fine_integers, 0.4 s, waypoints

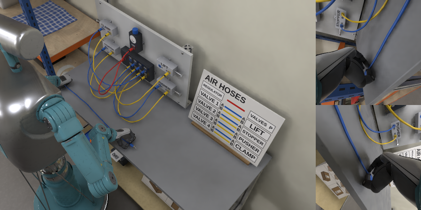R 316 -290 -1, 10 -46 -88, 99 9 7, 0, tips 17 36 106, 19 57 108, 6 44 74. L 330 295 -1, 4 47 -88, -100 -4 -7, 0, tips 17 -36 106, 19 -58 108, 6 -44 74. Base. Camera -199 -973 1337, 46 44 -77, 69 -72 0
31598,-28994,-100,18483,19810,-3845,0,1671,3611,10604,1855,5729,10751,642,4358,7402,32995,29540,-72,-19786,18767,4251,5,1719,-3566,10618,1879,-5762,10773,570,-4379,7421,0,0,0

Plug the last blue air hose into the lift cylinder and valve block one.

31610,-29065,-299,18461,19823,-3956,0,1802,3787,10418,1941,5215,10569,640,4361,7304,32970,29606,-272,-19782,18766,4234,0,1812,-3883,10616,1918,-5143,10772,561,-4390,7430,2,0,0
